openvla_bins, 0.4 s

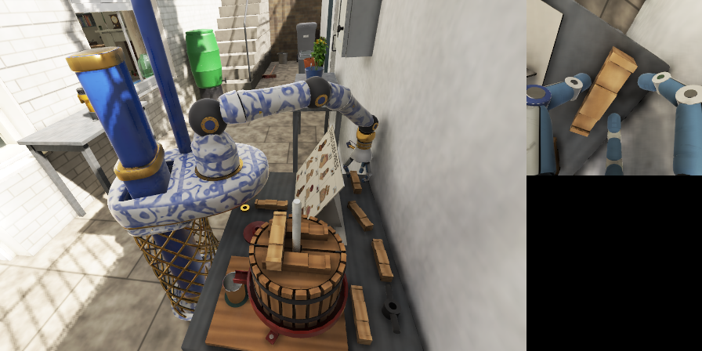R 434 -3 1083, 7 81 58, 99 2 -16, 62, tips 0 -39 147, 34 20 146, -33 19 146. Base. Camera 701, -8 -81 -58

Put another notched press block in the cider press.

129 136 134 128 128 128 111 128 128 128 128 128 128 128 128 128 128 128 128
